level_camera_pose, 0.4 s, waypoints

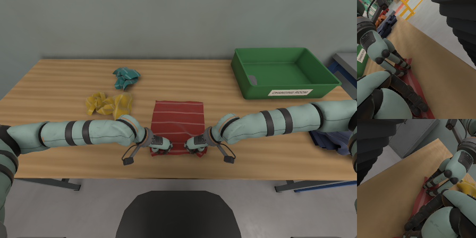R 57 520 188, 0 100 1, -100 0 6, 1, tips 12 29 105, 18 40 105, 3 45 105. L -58 520 186, 0 100 0, -99 0 -11, 11, tips 12 -19 105, 17 -40 104, 3 -46 105. Base. Head 0 48. Camera 534, 0 84 55, 100 0 0
R514630297500600501400500506001t500500500i500500500m500500500 L485630297500600500401500489011t500500500i500500500m500500500 B500500500 E500500

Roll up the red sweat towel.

R515631297500600500400500507000t503527489i498487493m501493496 L485631297499600500401499490000t501486498i500503499m500504500
